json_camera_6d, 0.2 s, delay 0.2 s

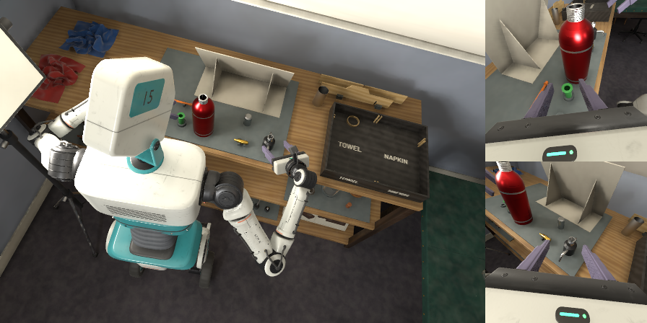R 131 -58 1304, -31 -45 84, 95 -22 23, 82. L -290 -219 1372, 72 15 68, 22 88 -43, 64. Base. Camera 1271, 10 -45 -89
{"right": {"position": [0.131, -0.058, 1.304], "rotation": [-0.086, -0.864, -0.496, 0.948, -0.223, 0.225], "gripper": 0.082}, "left": {"position": [-0.290, -0.219, 1.372], "rotation": [0.662, -0.453, -0.597, 0.215, 0.878, -0.427], "gripper": 0.064}, "base": [0.000, 0.000, 0.000]}

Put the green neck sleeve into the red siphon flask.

{"right": {"position": [0.131, -0.058, 1.304], "rotation": [-0.086, -0.864, -0.496, 0.948, -0.223, 0.225], "gripper": 0.082}, "left": {"position": [-0.289, -0.215, 1.376], "rotation": [0.667, -0.454, -0.590, 0.223, 0.878, -0.423], "gripper": 0.064}, "base": [0.000, 0.000, 0.000]}
